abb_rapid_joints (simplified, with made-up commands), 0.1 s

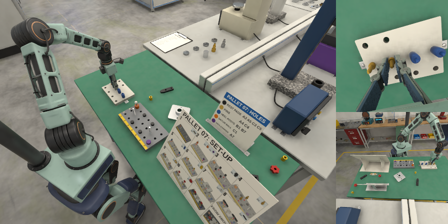R joints -51 38 -36 99 28 51 27, 491 212 900, 0 1 -100, -41 -91 -1, 17. Torso joints 334. Base. Camera -94 -503 1655, 56 31 -77, 47 -88 -2
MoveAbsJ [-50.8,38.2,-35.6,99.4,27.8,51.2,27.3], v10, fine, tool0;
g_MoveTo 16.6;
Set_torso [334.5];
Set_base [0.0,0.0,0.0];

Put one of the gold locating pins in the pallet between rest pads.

MoveAbsJ [-51.0,37.5,-36.0,99.3,27.3,51.9,27.6], v30, fine, tool0;
g_MoveTo 0.0;
